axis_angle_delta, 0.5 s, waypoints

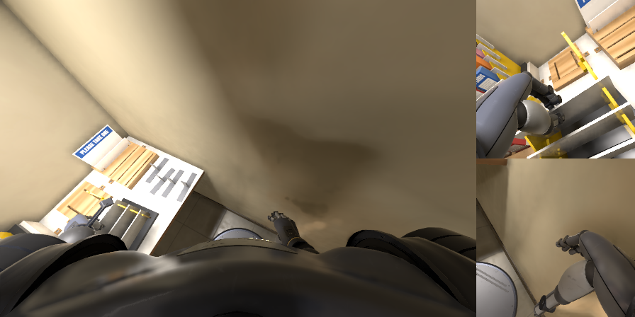R 174 -142 899, -6 11 -99, 100 8 -5, 96, tips 15 -12 123, 21 106 124, 4 106 125, -13 107 122, -28 104 102. L 202 505 960, 5 9 -100, -38 -92 -10, 0, tips 15 -39 124, 24 -55 125, 6 -54 125, -10 -42 56, -22 -42 51. Base. Camera 116 -1 1585, 50 -1 -87, -2 -100 0

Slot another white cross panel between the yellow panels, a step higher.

right position: 0.0 0.0 0.0; index: 0.0 0.0 0.0; ring: 0.0 0.0 0.0
left position: 1.1 0.5 3.6; rotation: 0.63 0.04 -0.78 0.6; gripper: 1.4; thumb: 0.0 0.7 0.0; index: 0.0 -0.7 0.0; middle: 0.0 -0.8 0.0; ring: 0.0 0.2 0.6; little: 0.1 0.3 0.3
base: 0.0 0.0 0.0
